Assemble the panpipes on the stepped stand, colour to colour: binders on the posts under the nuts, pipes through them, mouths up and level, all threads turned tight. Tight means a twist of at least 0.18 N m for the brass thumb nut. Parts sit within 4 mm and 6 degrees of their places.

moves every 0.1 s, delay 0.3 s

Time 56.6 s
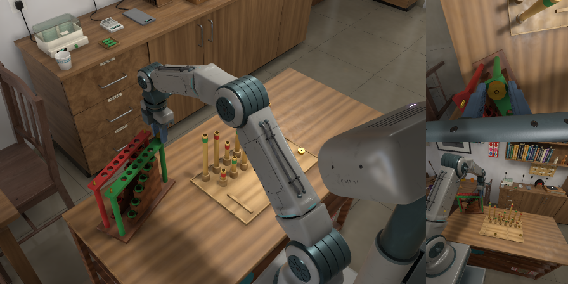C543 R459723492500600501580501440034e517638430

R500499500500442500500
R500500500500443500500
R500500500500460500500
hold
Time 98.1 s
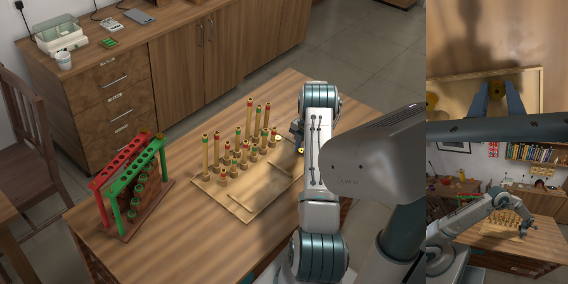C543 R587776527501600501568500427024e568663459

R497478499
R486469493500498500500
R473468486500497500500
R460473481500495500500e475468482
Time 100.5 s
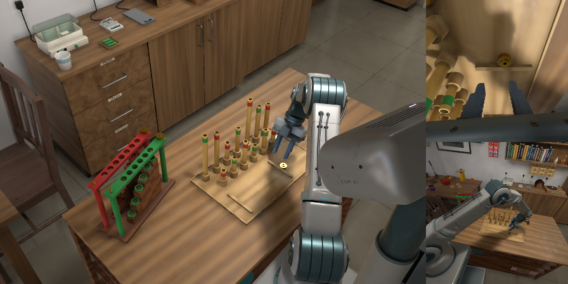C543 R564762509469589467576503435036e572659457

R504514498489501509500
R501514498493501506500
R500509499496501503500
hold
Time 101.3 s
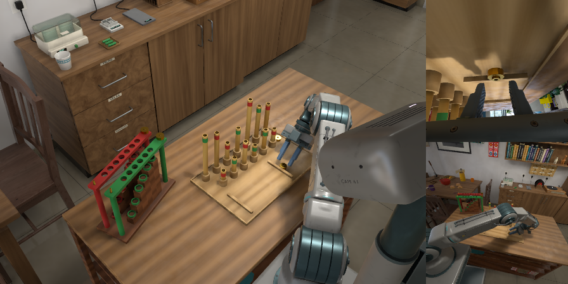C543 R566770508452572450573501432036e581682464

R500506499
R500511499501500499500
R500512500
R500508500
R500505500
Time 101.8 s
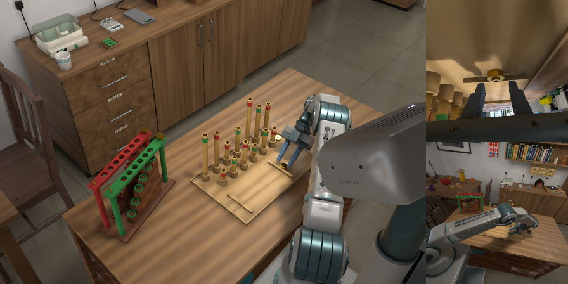C543 R567772508453572450573501432036e581683464

hold
hold
R500499499500500500464
hold
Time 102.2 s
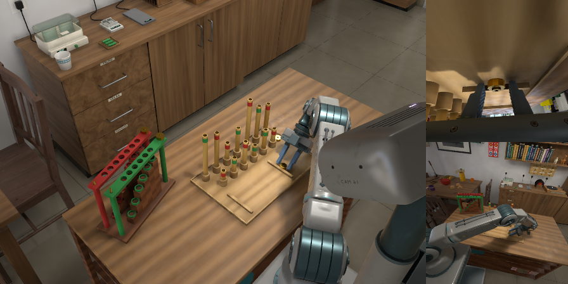C543 R567775508453573450574501432036e581684464

R500500500
hold
R500499500
R500495500
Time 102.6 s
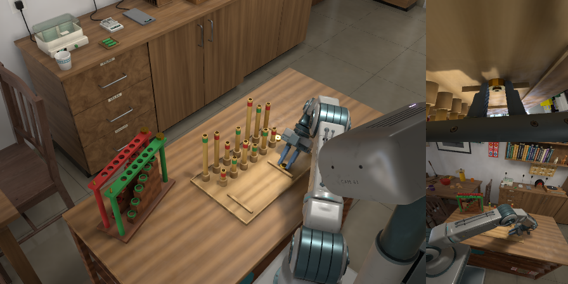C543 R567774508453573450574501432024e581684464

R500491500500500499500
R500491500502501496500
R500493500505502492500
R500494500507503487500
R501495500509503484500
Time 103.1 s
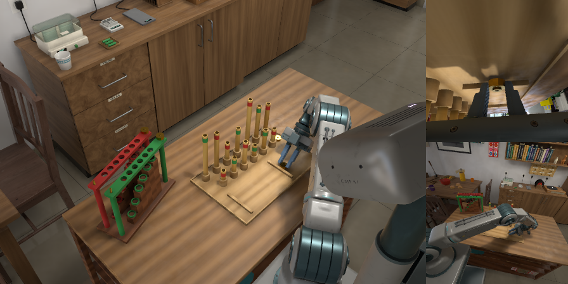C543 R567772508454573450573500432024e580681464

R502496500510504483500e475463491
R503496500510504483500
R504497501510504483500
R505498501511504484500
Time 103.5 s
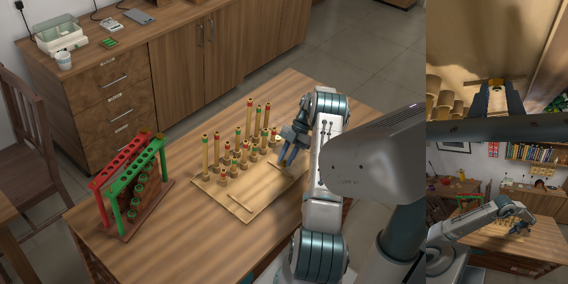C543 R567770508469588463569494428024e573666460

R505499501511503484500
R505500501511503484500
R505501502511503483500
R505501502512503483500
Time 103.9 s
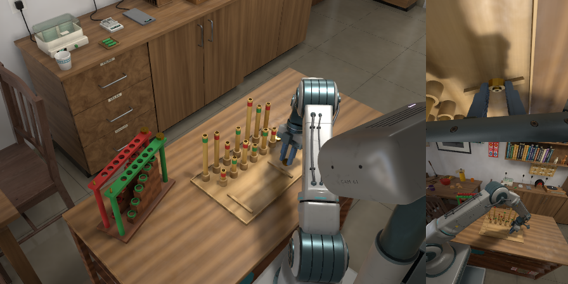C543 R569769508487596477563490423024e563654455

R505500501512503484500
R505500500512503484500
R506501501512502484500
R506501501512502484500
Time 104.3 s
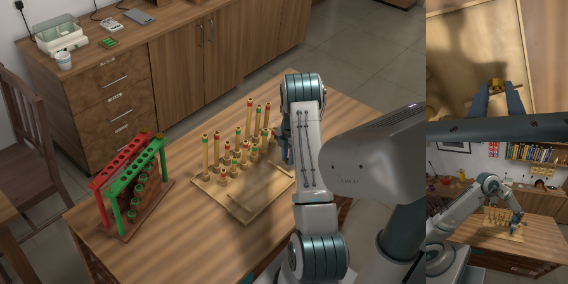C543 R571769509510599494557489418024e550649451

R506501501512502484500
R506501501512502484500
R505502501512502484500
R505504501512501484500
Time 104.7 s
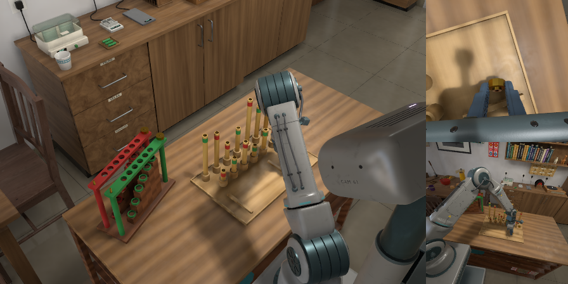C543 R573770509532594510551492415024e532649448

R505505501513501484500
R504505501512501485500
R503505501509500489500
R502504501506500492500
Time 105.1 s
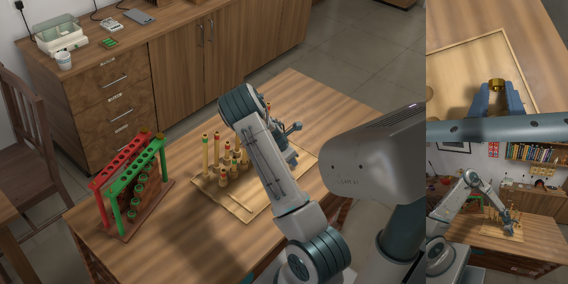C543 R576771510552582525548496412024e508662443

R502503500503500496500
hold
hold
R500501499
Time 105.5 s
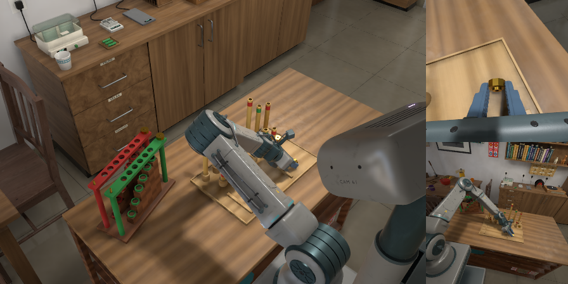C543 R576772511564569534547500412024e496674439

R500503499
R500505499
R500505500
R500500500
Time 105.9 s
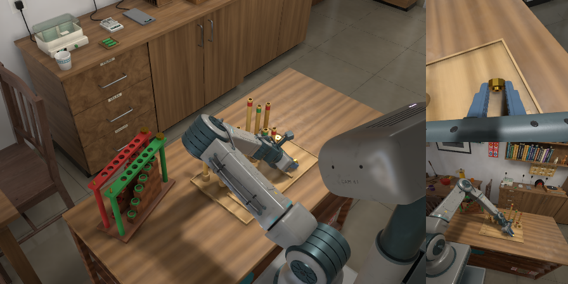C543 R576773510564569534547500412024e496675439

hold
hold
hold
hold
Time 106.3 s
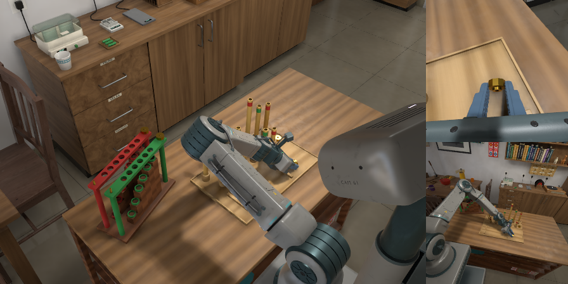C543 R576774510564569534547500412024e495675439

hold
R500500500500500500516
hold
hold
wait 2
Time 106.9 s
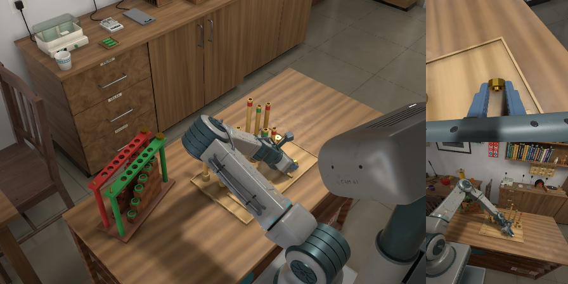C543 R576774510564569534547500412040e496675439

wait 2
R499498500
R499494500
R500493500499500503500
R500494500497500507500
R500496500494500511500
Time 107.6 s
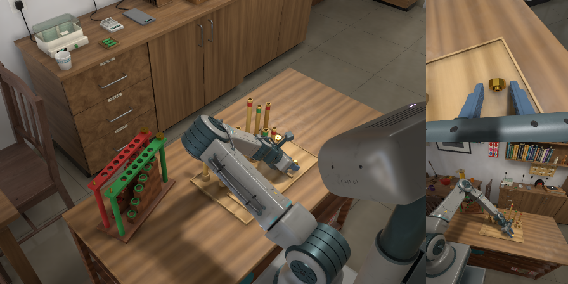C543 R576772510564569534547500412040e496674439

R499496500492500514500
R499495500491500517500
R499495500491500518500
R500494501491500518500
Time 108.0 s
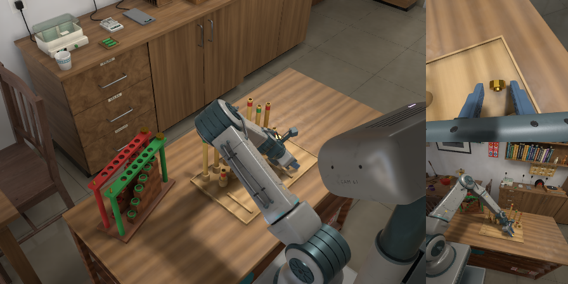C543 R576771510553580528547500412040e510660443

R499494501490500518500
R499494501491500519500
R500495500491500519500
R501497499490500518500
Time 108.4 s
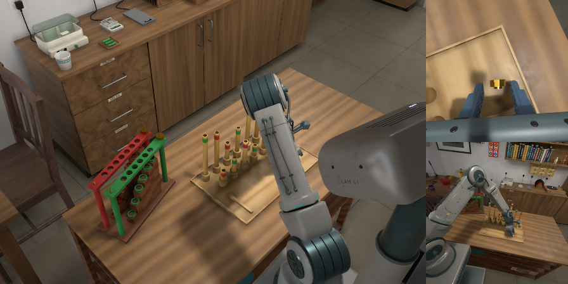C543 R576768510528595515547500412040e538646447

R502500500490500518500
R502502500491500519500
R502502500491500519500e540515507
R502503500491500518500
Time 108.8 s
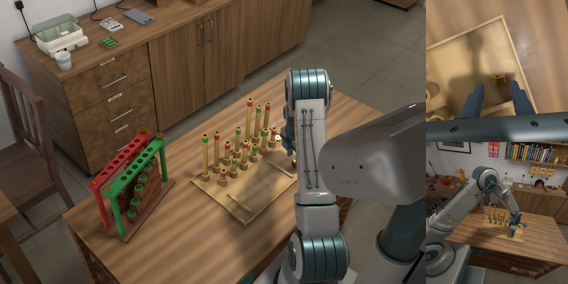C543 R576767510506600503548500412040e561645449

R500503501491500518500
R501503500490501518500
R502503500490501518500
R501503500491500518500
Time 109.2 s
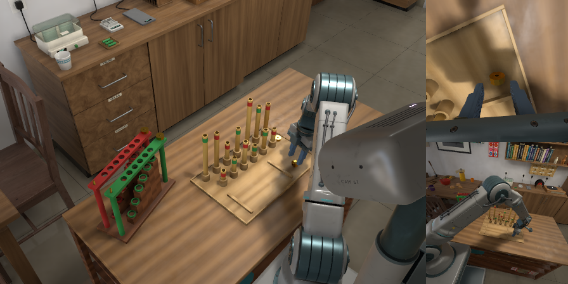C543 R577768510479597490548501412040e577652452

R501503500491500518500
R501503500491500517500
R501503500491500516500
R500503500493500513500
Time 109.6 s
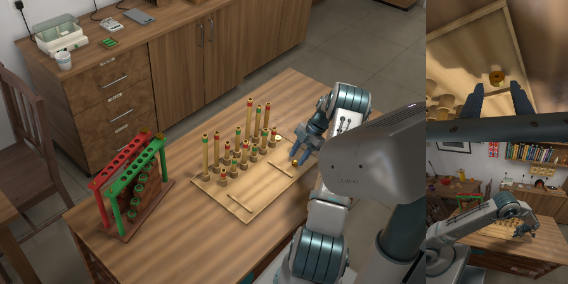C543 R578769510455586477547501412040e589665456

R500504500496500509500
R500503500498500505500
hold
hold
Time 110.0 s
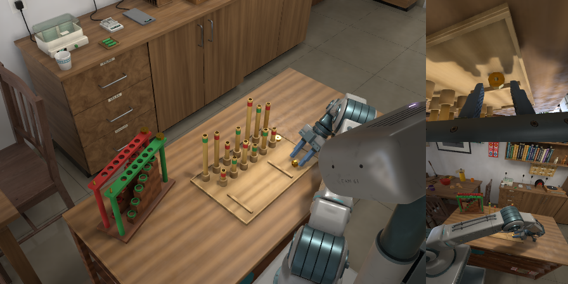C543 R578771510440574469547501412040e595678458

hold
R499504499
R499508499
R499509499
R499506500
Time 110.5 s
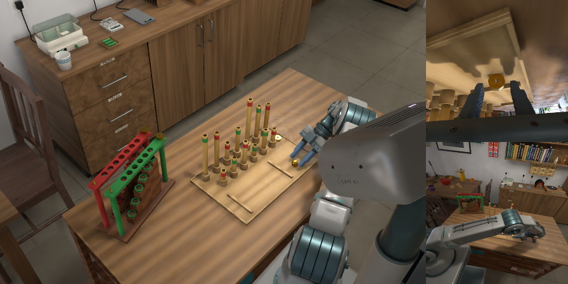C543 R578771510439572468547501412040e596680458

R500503500
hold
hold
R500500500500501500460
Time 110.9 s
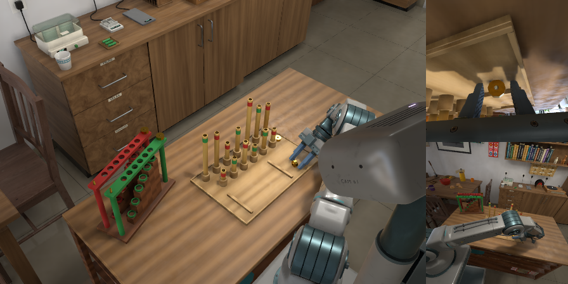C543 R578774510439572468547501412040e596682459

hold
hold
hold
R500499500
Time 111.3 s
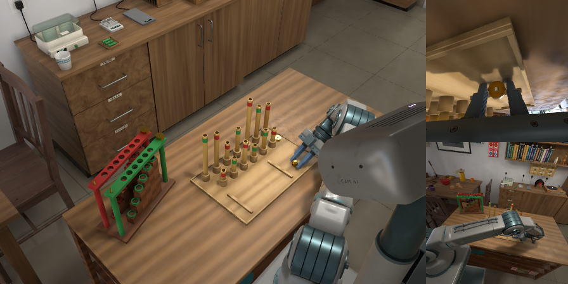C543 R578775510438572469546501411024e596682459

R500496500500500499500
R500493500501500499500
R500493500502500496500
R500496499504500492500
R499496500506499488500
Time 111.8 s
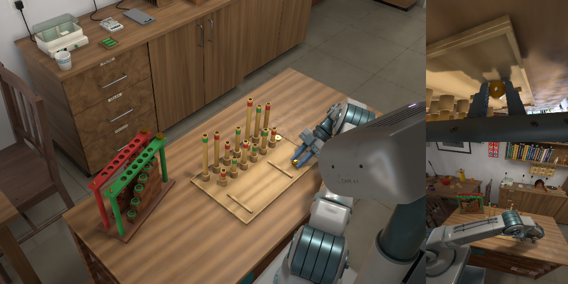C543 R578773510439573469546501411024e596680458

R500497500508500485500
R501497500509500483500
R501497500509500482500
R500496500509500482500
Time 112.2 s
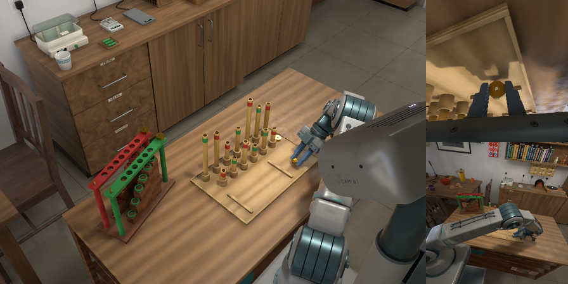C543 R578772510452584476547501412024e591669457

R499496500510500482500
R500497500510500482500
R500497501509499482500
R499499501509499482500
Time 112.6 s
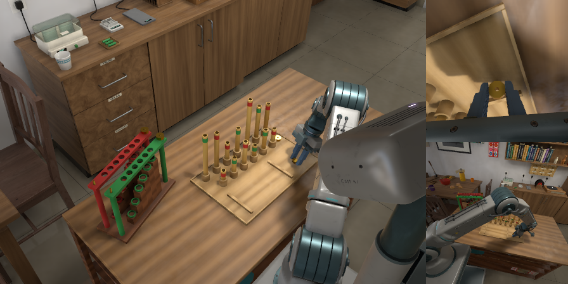C543 R578770510478597490547502412024e580655453

R499500501509500482500
R499502501509501482500
R499502501509500482500
R500502500509500482500e443501497
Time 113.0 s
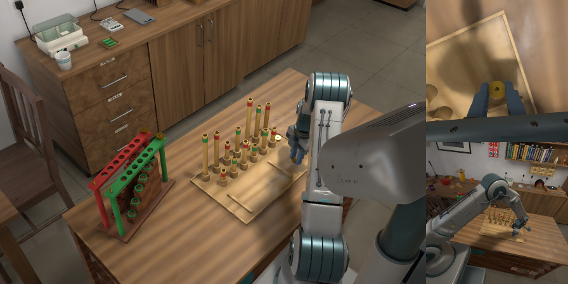C543 R578770511501600502547501412024e566647451

R500502499509500482500
R500503499509500481500
R501503500509500481500
R501503500509500482500
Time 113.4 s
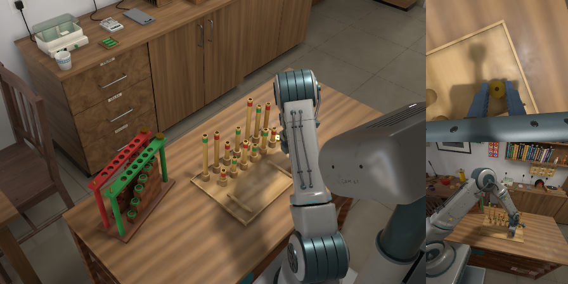C543 R578771511526595515547501412024e543647449

R501503499509500482500
R501503500509500482500
R501502500508500484500
R500502500506500488500
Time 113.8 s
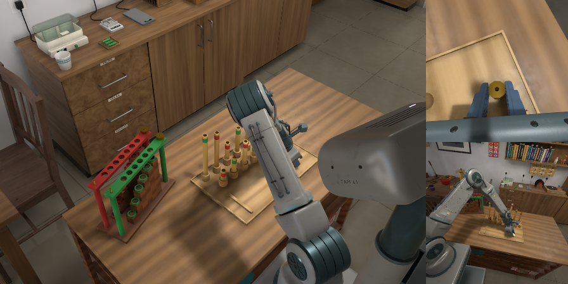C543 R578772511552581528548500412024e516658445

R501502499504500492500
hold
hold
hold
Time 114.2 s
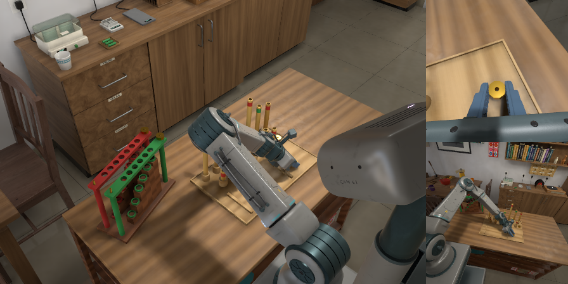C543 R577772511563570534548500412024e498673440

R500501500
R500503500
R500505500
R500504500
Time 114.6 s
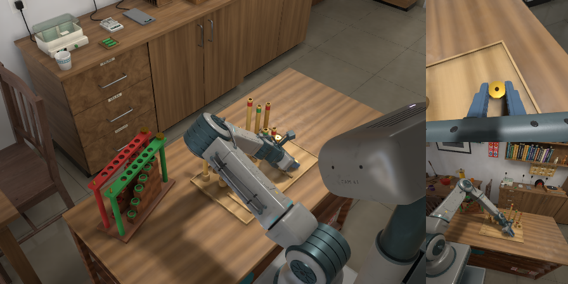C543 R578773511564569534548500412024e497674440

R500502500
R500500500
hold
hold
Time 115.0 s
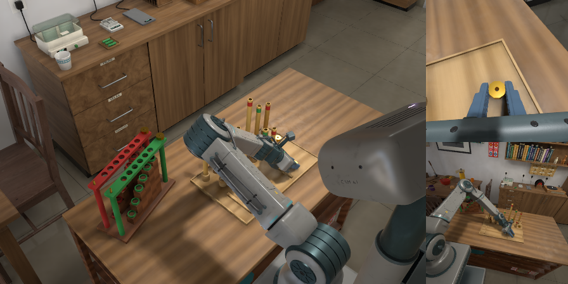C543 R578774511564569534548500412024e497675440

hold
hold
hold
R500500500500500500512
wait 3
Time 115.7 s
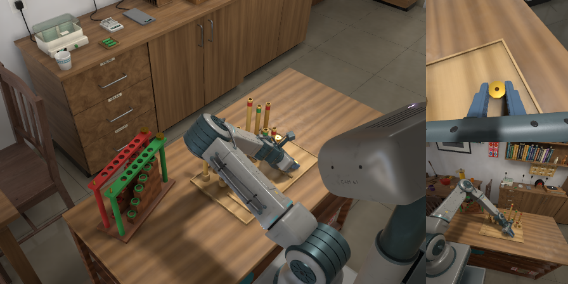C543 R578774511564569534548500412026e497675440

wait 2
R500498500
R500494500
R500493500499500501500
R500495500497499504500
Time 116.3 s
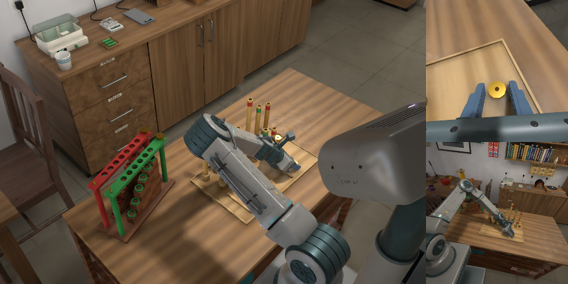C543 R578773511564569534548500412036e497675440

R500497500495498507500
R500497499492497511500
R499497499489496514500
R499497501489495516500
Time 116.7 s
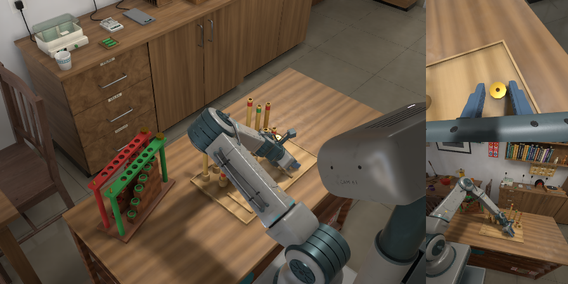C543 R578771511559574532549499413036e503668442

R500497501489495516500
R499497500489496516500
R499497500489496517500
R499497500489496518500
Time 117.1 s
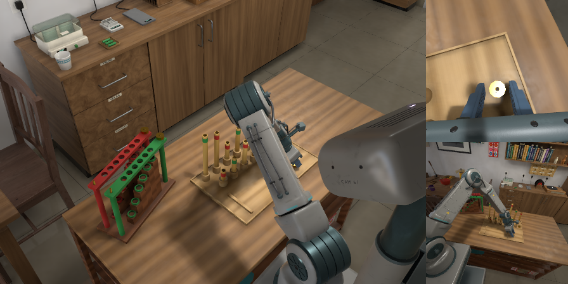C543 R578770511538590521556496417036e528651447

R500497500490496517500
R500497500491496516500
R499497499492497515500
R500497499494498511500
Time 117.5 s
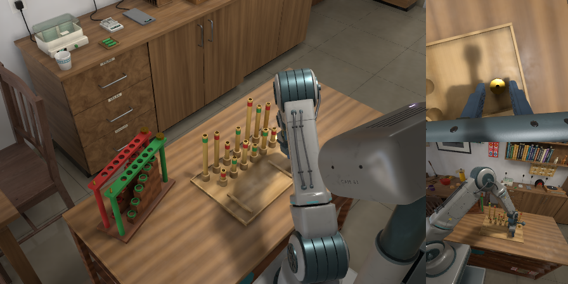C543 R578769511514599508561498421036e556645449

R500498499496499507500
hold
hold
hold
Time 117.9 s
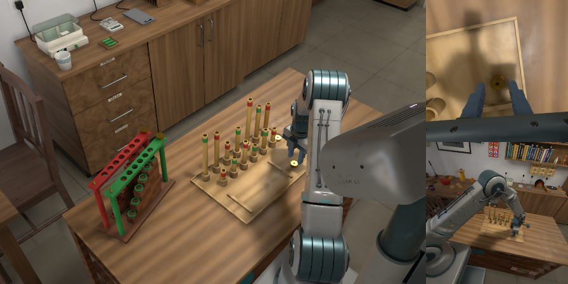C543 R578768510501600501563500423036e569646449

R500511499
R500520498
R500520499
R500514500500500500464
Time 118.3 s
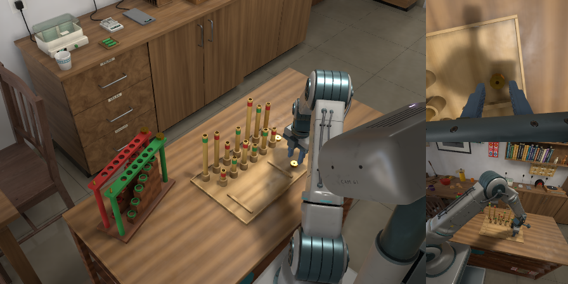C543 R577769510500600501563501423036e569647450

hold
hold
hold
R500501499
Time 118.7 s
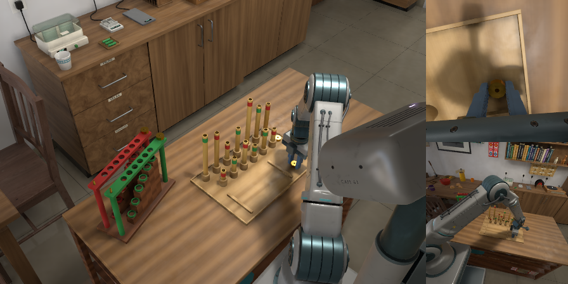C543 R577775510500600501563500423025e570650452

R499492499e494494497
R497480498500499499500
R486469495500498499500
R473467489500497500500
R461472484500495500500
R454478481500492500500
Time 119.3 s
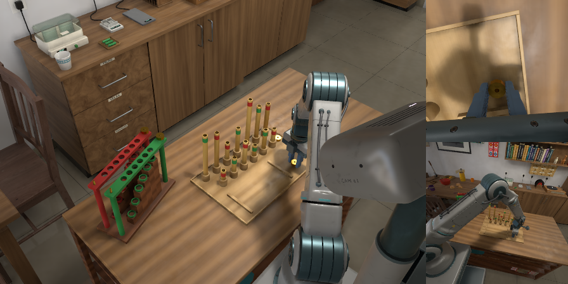C543 R575768509501600501564500424025e567645449

R451481479500490500500
R450482479500488500500
R451482479499486500500
R451482480499483500500
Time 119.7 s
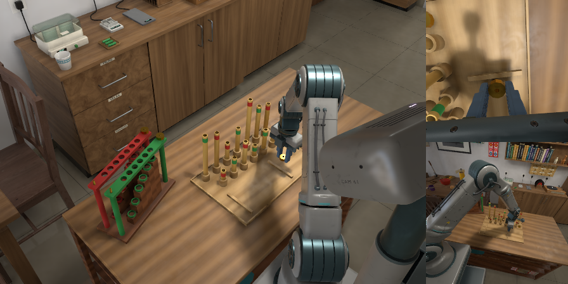C543 R560759503501600501571500429025e558635441

R451482480500481500500
R450482480500479500500
R451482479500478500500
R451483480500476500500
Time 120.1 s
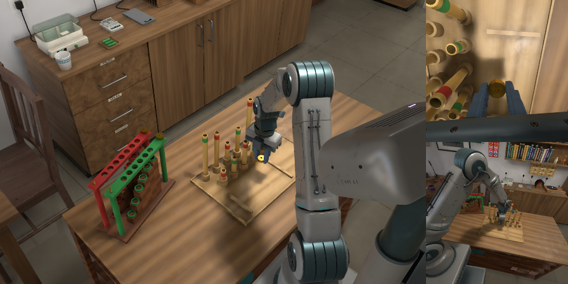C543 R536750493501600501586500450025e550629433

R451482479499475501500
R450482479499475501500
R451482480500476500500e485495488
R451482480500476500500e484497489
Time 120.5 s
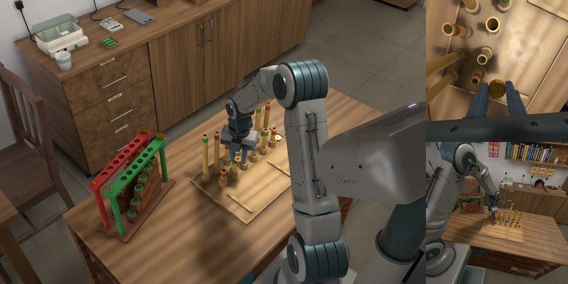C543 R517744485500600501598500478025e545625426

R450482480500475500500
R451482480500475500500
R451482480500475500500
R450483480499476501500
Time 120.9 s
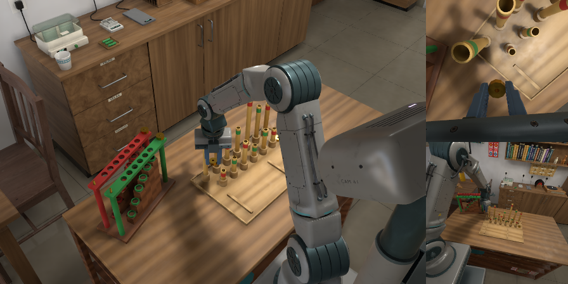C543 R494735476500600501598500518025e539623422

R450483480499476501500
R451482480500476500500
R451482479500476500500
R450482479500478500500
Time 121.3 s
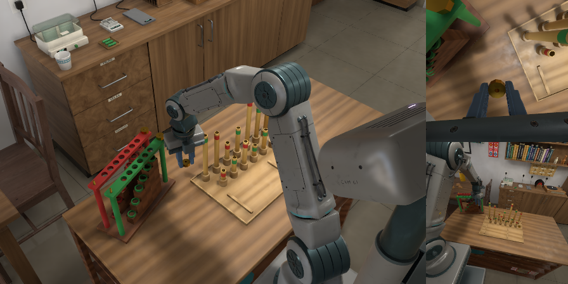C543 R475729468499600501588500548025e533624421

R451482480500480500500
R451483480500482500500
R450483480500484501500
R450482480500487501500
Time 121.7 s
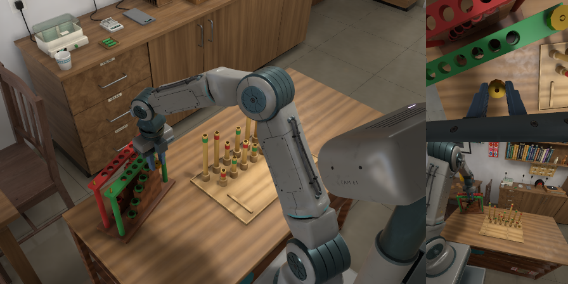C543 R452720458500600501564500577025e524628421

R451482480500489500500
R453484481500491500500
R458493483500493500500
R468504487500495501500
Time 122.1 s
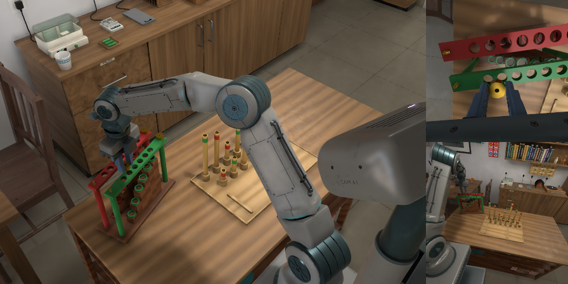C543 R433713451499600500548500587025e511635421

R481515492
R493520497
R499514500500500500500
hold
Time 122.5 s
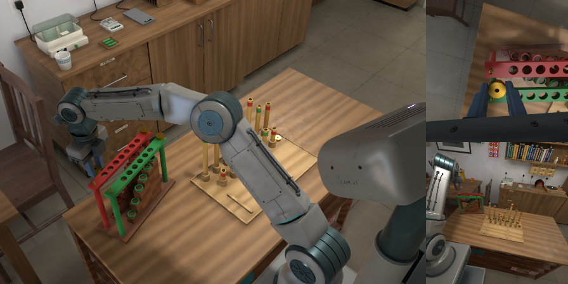C543 R417712444499600500540500592025e501643419

R500500500
hold
hold
R501502500
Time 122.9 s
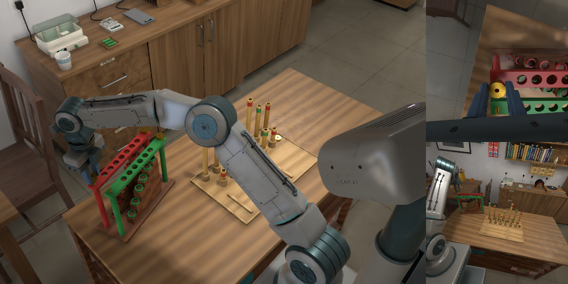C543 R416717444499600500540500592025e500644420

R501505500
R500506501
R500506501
R500507501
R500500500
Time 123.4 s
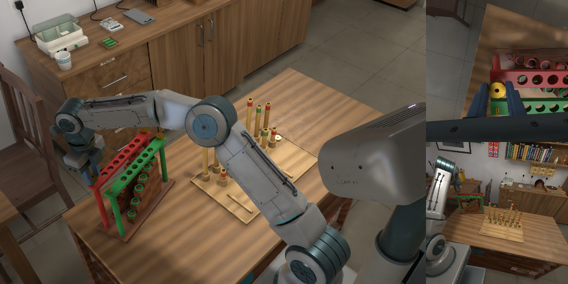C543 R416718444499600500540500592025e500645420

R499500501
R500498500
hold
hold
